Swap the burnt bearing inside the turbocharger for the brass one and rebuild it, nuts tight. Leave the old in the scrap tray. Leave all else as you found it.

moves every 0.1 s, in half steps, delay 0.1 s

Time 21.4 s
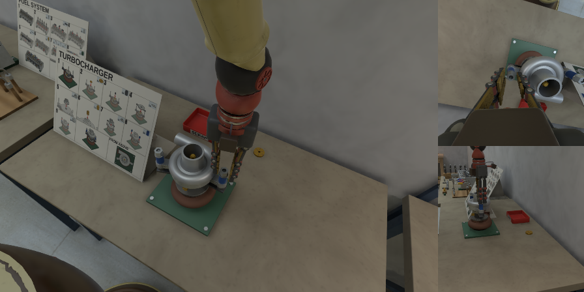C551 R515615325501600500404501528028e473459283

R499496498500520500500
hold
hold
R496496497500498500480
hold
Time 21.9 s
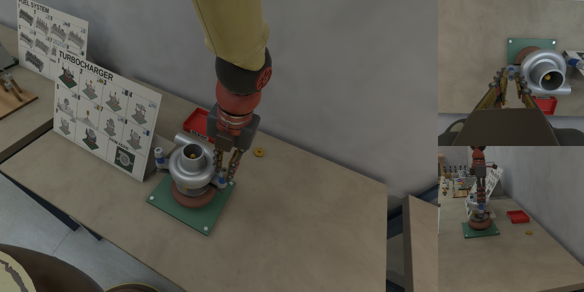C551 R515615325501600500408501540019e473459283

hold
hold
R498496496500494500500
R498496496500458500500
R498496496500420500500
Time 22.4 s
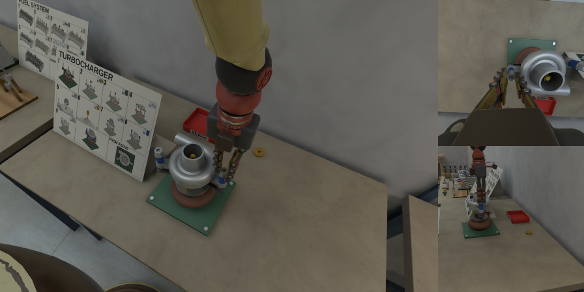C551 R515615325500600500406500535018e473459283

R498496496500400500500
R498496496499396498500
R498496496499394498500
R498496496500394500500
R498496496500396500500
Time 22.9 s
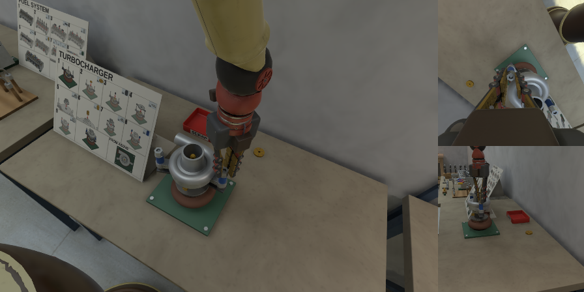C551 R515615325500600501415500447018e473459283

R499496498499396498500
R499496498499396498500
R499496498499396498500
R499496498499396498500
R499496498499396498500
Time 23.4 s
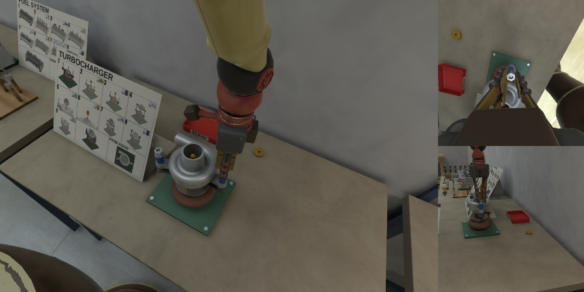C551 R515615325499600500495500400018e474459282

R499496498499396498500
R499496498500396500500
R499496498500398500500
R499496498501398497500
R499496498501396497500
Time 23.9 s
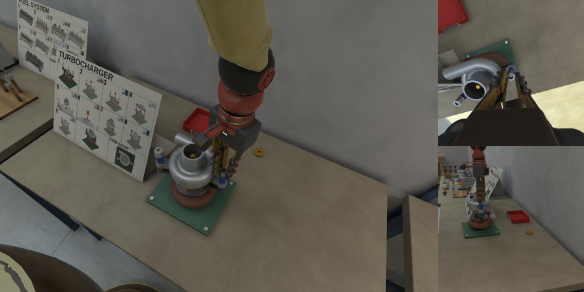C551 R515615324499600500578501438018e474459283

R500496500500396500500
R500496500500396500500
R497496499501396497500
R497496499501396497500
R497496499500396500500
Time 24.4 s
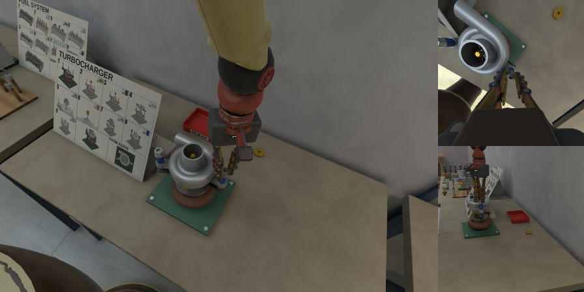C551 R515615324499600499596501528018e474459283

R497496499500396500500
R497496499501402497510
R497496499502434499500
R497496499500468500500
R497496499500488500500
